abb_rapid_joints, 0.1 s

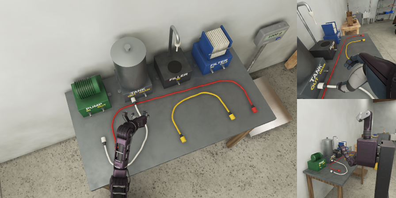R joints 28 2 28 102 -31 -81 85, 536 -422 209, 72 -7 -69, -26 -95 -17, 46, tips 13 10 105, 20 69 105, 5 69 105, -9 34 55, -18 33 50. Torso joints 801. Base. Camera 56 -316 1488, 38 -14 -91, -39 -92 -3
MoveAbsJ [28.2,2.4,27.8,102.5,-30.6,-81.2,85.2], vmax, fine, tool0;
g_MoveTo 46.4;
Set_thumb [12.8,9.7,104.9];
Set_index [19.9,68.6,105.3];
Set_middle [5.3,68.9,105.3];
Set_ring [-8.5,33.8,55.2];
Set_little [-17.8,33.0,50.5];
Set_torso [801.1];
Set_base [0.0,0.0,0.0];

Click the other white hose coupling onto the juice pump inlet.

MoveAbsJ [28.3,2.7,28.0,102.1,-30.3,-81.0,85.2], vmax, fine, tool0;
g_MoveTo 46.5;
Set_thumb [12.8,9.8,104.9];
Set_middle [5.1,69.6,105.4];
Set_ring [-8.6,33.8,55.2];
Set_little [-16.9,33.5,50.4];
Set_base [-2.4,51.9,-4.2];
